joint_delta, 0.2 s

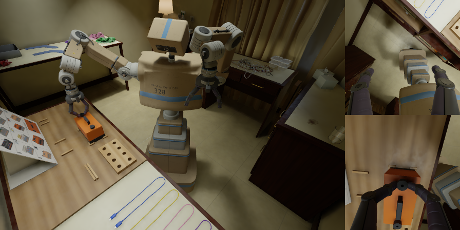R joints 2 127 -3 116 -68 31 -22, 278 -505 920, 0 0 -100, -80 60 0, 19, tips 0 -18 146, 0 17 146. L joints 160 2 -132 77 -84 71 -129, 370 173 1114, 0 0 -100, 0 -100 0, 126, tips 0 75 146, 0 -74 147. Torso joints 381. Base. Camera 995 81 1556, -77 -6 -64, -9 100 2

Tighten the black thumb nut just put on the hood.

R499486515497479497799485t500515494i500478490 L500501501501500499501500
